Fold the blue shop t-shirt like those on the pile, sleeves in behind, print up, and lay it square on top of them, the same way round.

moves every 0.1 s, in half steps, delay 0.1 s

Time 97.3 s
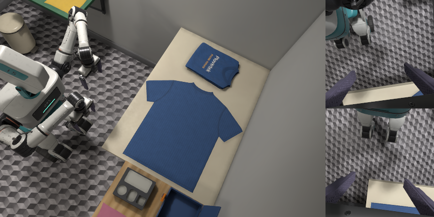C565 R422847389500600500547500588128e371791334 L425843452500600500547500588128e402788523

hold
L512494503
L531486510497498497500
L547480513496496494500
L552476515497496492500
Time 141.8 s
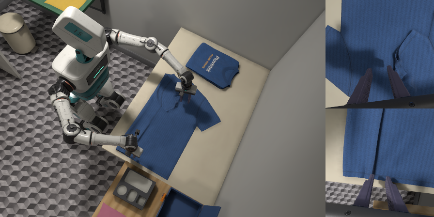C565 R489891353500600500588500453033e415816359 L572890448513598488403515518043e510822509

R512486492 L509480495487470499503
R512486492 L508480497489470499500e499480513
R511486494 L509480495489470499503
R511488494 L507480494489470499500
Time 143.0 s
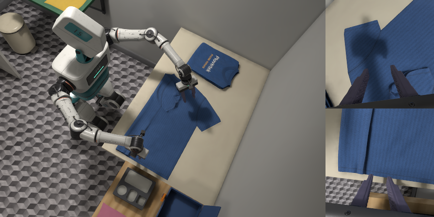C565 R496882349500600500588500453036e423815364 L577876447528593477416513448061e509811519

R506486496500500500503 L505478498489470499503
R505486498 L504476500489470499500
R505486498 L505474503489468499503
R505488498 L504474502489470499500
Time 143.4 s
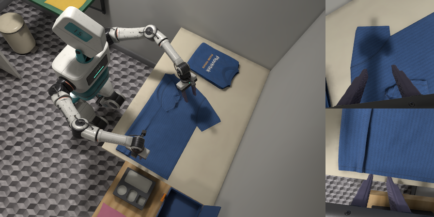C565 R497879349500600500588500453037e425814366 L578871446534591476430508429067e507807520

R503488499 L504476500489470499503e497490507
R502486501 L504476502489470499500
R503486499 L504476502489472499500
L502484501494482499500
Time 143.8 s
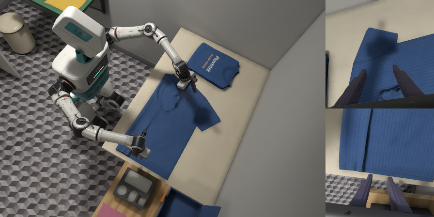C565 R498876348500600500588500453039e426813367 L579866447540589477448501414070e506804522

R500498500 L500496500
hold
hold
B504500500
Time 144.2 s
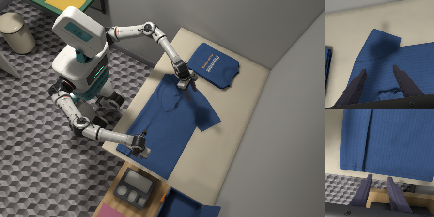C565 R498875348500600500588500453039e426813367 L579864447541588478453500412070e506804521

B514500500
B529500500
B543500500
B553500500
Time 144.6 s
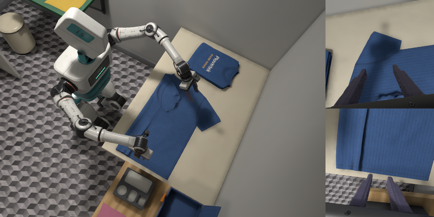C565 R505875344500600500588500453039e435813361 L586864443542588478453500412070e516804516

B558500500
B558500500
B553500500
B545500500
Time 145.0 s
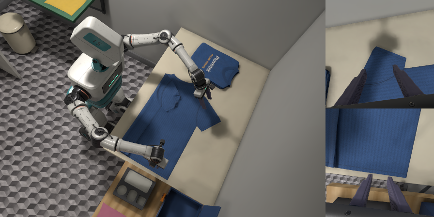C565 R528876333500600500588500453039e457813350 L609864431541588478453500412070e538804504

B533500500
B519500500
hold
hold
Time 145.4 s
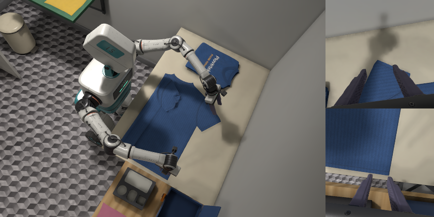C565 R539876326500600500588501453039e466813345 L620865425541589478453500412070e547804500

hold
hold
hold
hold
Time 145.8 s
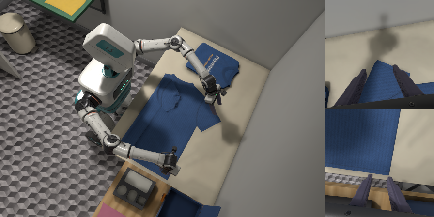C565 R538876327500600500588500453039e465813345 L619864425541588478453500412070e546804500

R500510500 L503514497500500500497
R503522499 L510530493
R503530499 L514540493
R503530499 L515544491
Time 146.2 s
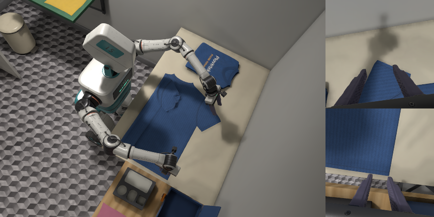C565 R538879327500600500588500453039e466815345 L621869424541589478453500412070e547807498

R503532497 L515548491500500500492
R503538497 L516552490500500500489
R503540499 L518552489
R504538500 L518554489498500499496
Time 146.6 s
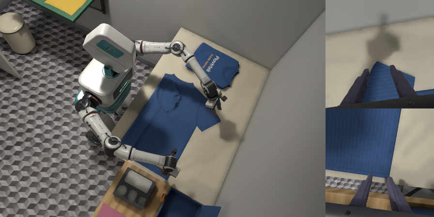C565 R539886326500600500588500453039e466818344 L624879423541589478453500412056e549813494

R503538499 L518554490
R505538498 L518552490501500498497
R503536499 L516548490
R503532499 L515544491
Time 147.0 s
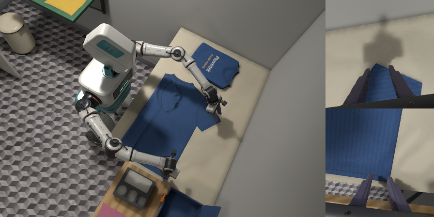C565 R540895326500600500588500453039e467822344 L628891420541588478453500412049e550821490

R503528499 L514538493
R503524499 L511532494
R503514499 L506520496
L503506499498500499497
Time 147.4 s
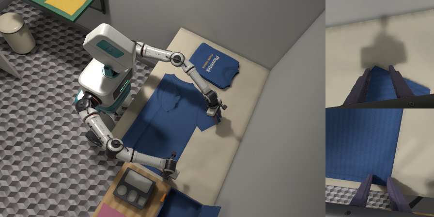C565 R540900326500600500588500453039e468825343 L631899419541588478453500412049e550827486

hold
L500498500500500500500
hold
hold
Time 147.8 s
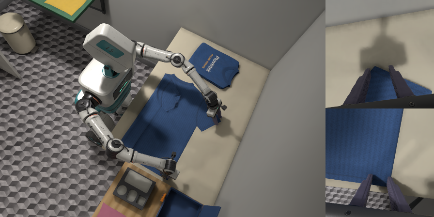C565 R541901326500600500588500453039e468825344 L631899419542588478453500412046e551827487

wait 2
L500502500
R500502500 L500506500
R500504500 L499508502
L500508500
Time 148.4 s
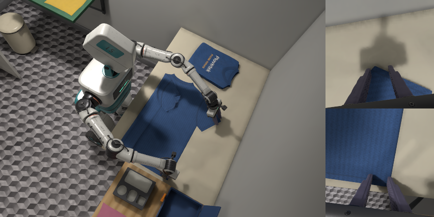C565 R541901326500600500588500453039e468825343 L631900419542588478453500412046e551827487

R500504500 L502506501
L500506500
R500504500 L500508500
hold
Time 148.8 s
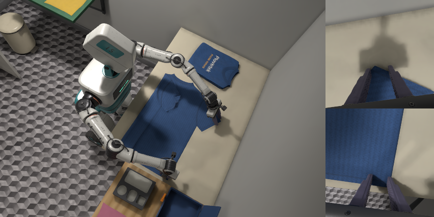C565 R540901326500600500588500453039e468825343 L631901419542588478453500412046e551828486

R500502500 L500506500
R500504500
L499508502
R500504500
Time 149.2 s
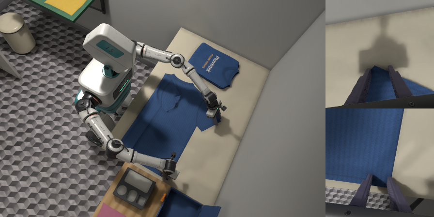C565 R540902326500600500588500453039e468826343 L631901419542588478453500412046e551828487

L500510500
R500504500
hold
hold
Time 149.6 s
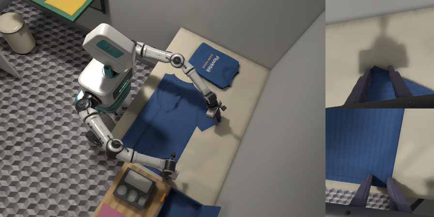C565 R540903326500600500588500453039e468826343 L631901419542588477453500412046e551829487

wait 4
R503504499
R503508499
R500510500 L499512502
R500510500
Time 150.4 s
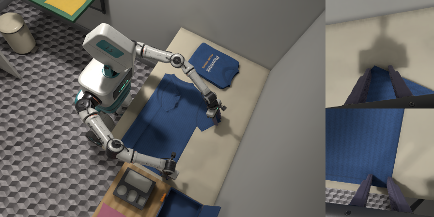C565 R540903326500600500588500453039e468826343 L631901419542588477453500412046e551829487

hold
R500508500
hold
R500508500500500500495 L497512501502500501493
hold
R497508501500500500490 L500512500501500503490
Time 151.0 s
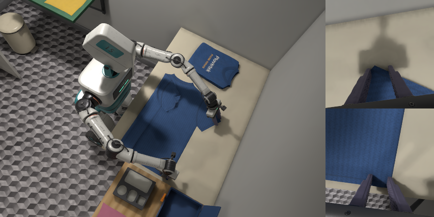C565 R540903326500600500588500453039e468826343 L631901419542588477453500412046e551828487

R497506503
R497506503500500500495 L499512502502500501490
R495508502 L499512502502500501490
R495508502500500500495 L499512502502500501496
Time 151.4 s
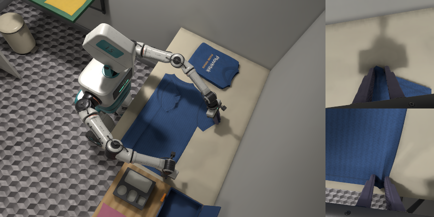C565 R540903326500600500588500453024e467825342 L631901419542588477453499412026e551829487

R495508502
R496508500502500501495 L499512502502500501494
R495508502
R495508502499500502495 L499512502504500502494
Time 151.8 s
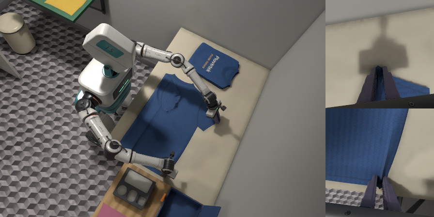C565 R539903327501600500588500453014e466825342 L631901419542588477453500412017e551828487

R495508502
R495508502500500500497 L499512502501500503496
R495510502
R495510502
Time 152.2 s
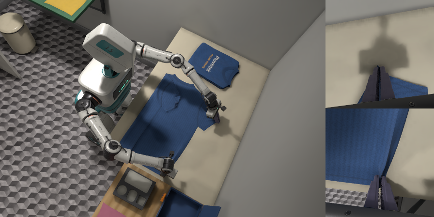C565 R538903327501600500588499453006e464825341 L631901419542588477453500412005e551829487

R493510501
R493510501
R495510502501500503490
R496510500
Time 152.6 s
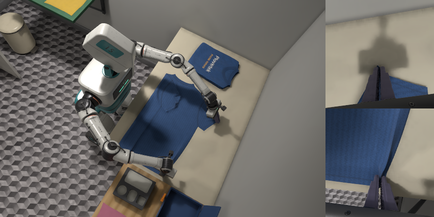C565 R537903328501600500588499453005e464824341 L631901419542588477453499412005e551829487

hold
hold
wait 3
R496508500 L493502506
R493506501 L487494509
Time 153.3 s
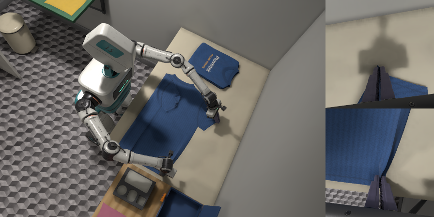C565 R537903328500600500588500453005e464824340 L630901419541588477453500412005e551828487

R492502503 L483482512
R492498503 L480472511501500503495
R492494503 L479468512503500503500
R492492503 L477468511
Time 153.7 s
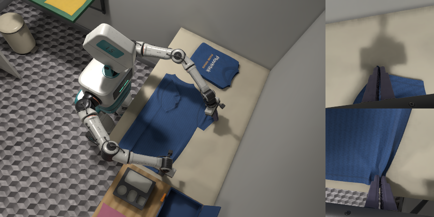C565 R536902329500600500588500453004e462823340 L626896421540589478453500412005e551822492

R491490505 L474464514501500503500
R489490504 L471462515503500503500
R489488504 L470460517503500503500
R491488505 L468458516502500505500
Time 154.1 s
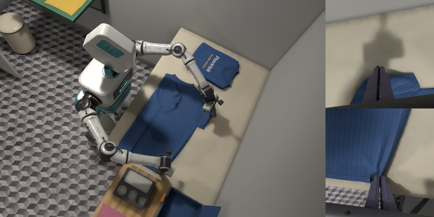C565 R534900330500600500588500453004e460822339 L620888425539590479453500412004e550814498

R490488507 L467456520
R489488506 L462454520503500503500
R487486505 L461454522503500503500
R488486508 L460452521502500505500
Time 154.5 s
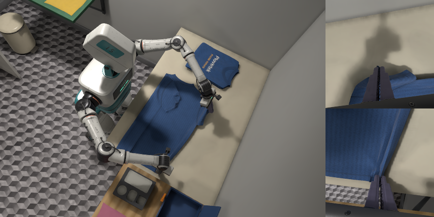C565 R531897331500600500588500453004e457820337 L612878429537591481453500412004e548806505

R488486508 L460452521502500505500
R488486508 L459452523502500505500
R488486508 L456454524504500506500
R486488507 L455454526e479466526
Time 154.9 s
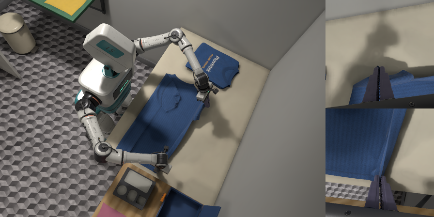C565 R528894332500600500588500453004e454818336 L603867434533593482453500412004e545800512

R485488509 L453456525505500504500
R485488509 L453458527504500506500
R486488507 L453462527502500505500
R485490509 L453468527502500505500
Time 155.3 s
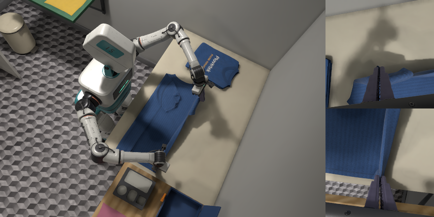C565 R525891334500600500588500453004e450816335 L592858439531594483452500412004e540794519

R485492509 L453476527504498506500
R485496509 L453486527504500506500
R486500507 L451502526504500506500
R488502508 L453518525504500506500
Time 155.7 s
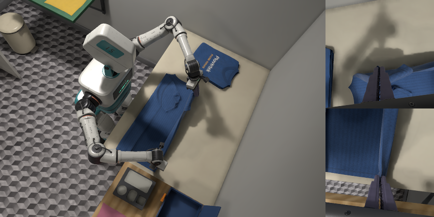C565 R522890336500600500588500453004e447816334 L582855445527595485453500412004e537792525

R489506506 L455532526
R489508506 L453540525502500505500e494500528
R488508508 L453544527504500506500
R486510507 L453546525504500506500
